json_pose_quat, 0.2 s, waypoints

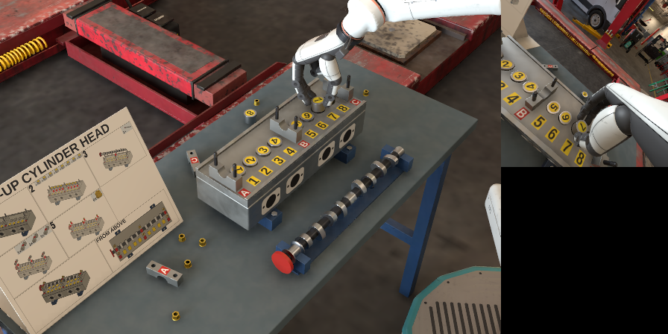R 613 -233 162, -11 6 -99, 87 -48 -13, 26, tips 21 41 176, 34 89 178, 9 89 178, -15 61 79, -31 59 72. Base. Camera 691 1104 1178, 5 -73 -68, -100 -7 0
{"arm": {"position": [0.613, -0.233, 0.162], "rotation": [0.054, -0.861, -0.505, 0.034], "gripper": 0.026, "thumb": [0.021, 0.041, 0.176], "index": [0.034, 0.089, 0.178], "middle": [0.009, 0.089, 0.178], "ring": [-0.015, 0.061, 0.079], "little": [-0.031, 0.059, 0.072]}, "base": [0.000, 0.000, 0.000]}

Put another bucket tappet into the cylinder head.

{"arm": {"position": [0.614, -0.235, 0.160], "rotation": [0.047, -0.861, -0.505, 0.029], "gripper": 0.012, "thumb": [0.022, 0.055, 0.173], "index": [0.033, 0.082, 0.176], "middle": [0.009, 0.082, 0.175], "ring": [-0.015, 0.062, 0.079], "little": [-0.030, 0.059, 0.073]}}
